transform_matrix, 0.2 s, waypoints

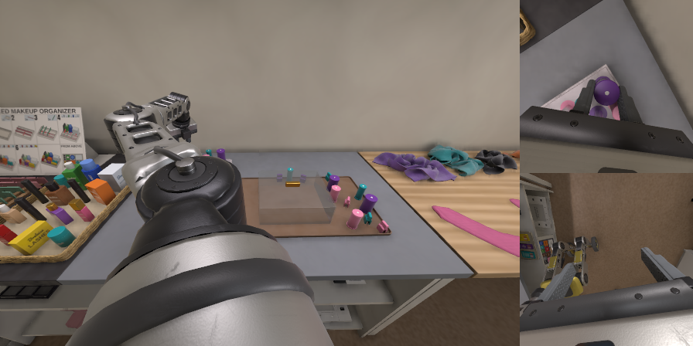R 281 -412 1223, 0 0 -100, 0 -100 0, 110. L -30 846 929, -17 34 -93, 89 45 0, 37. Base. Head 71 36. Camera 68 83 1275, 26 77 -58, 95 -32 0
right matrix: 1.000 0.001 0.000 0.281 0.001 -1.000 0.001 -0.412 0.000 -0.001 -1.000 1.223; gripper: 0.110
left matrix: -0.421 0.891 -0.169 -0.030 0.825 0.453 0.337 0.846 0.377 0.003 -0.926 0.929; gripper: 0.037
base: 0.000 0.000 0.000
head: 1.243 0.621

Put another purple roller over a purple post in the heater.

right matrix: 1.000 0.001 0.001 0.280 0.001 -1.000 0.000 -0.413 0.001 0.000 -1.000 1.223
left matrix: -0.421 0.892 -0.168 -0.030 0.825 0.453 0.337 0.846 0.376 0.003 -0.926 0.897; gripper: 0.000
head: 1.240 0.620
